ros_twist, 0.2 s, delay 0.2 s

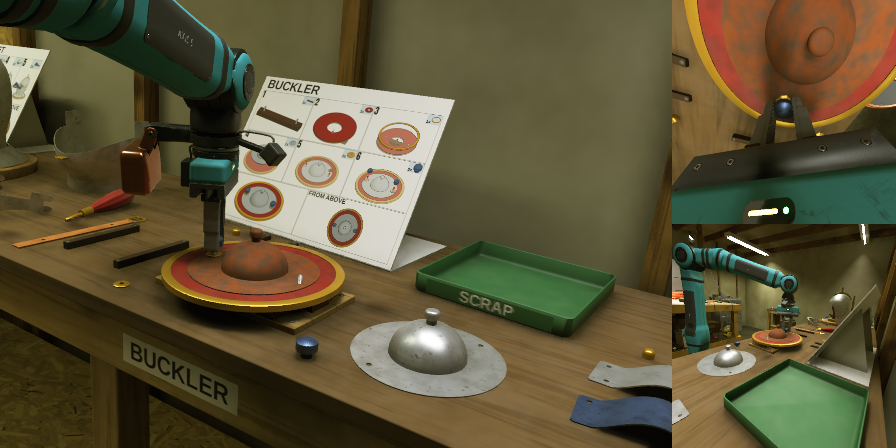R 462 364 59, 0 0 -100, -63 -78 0, 23. Camera 58 -403 342, 61 74 -28, 79 -61 7

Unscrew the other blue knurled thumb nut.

twist: {linear: {x: 0.000, y: 0.000, z: 0.000}, angular: {x: 0.00, y: 0.00, z: 1.51}}
gripper: {position: 0.000}
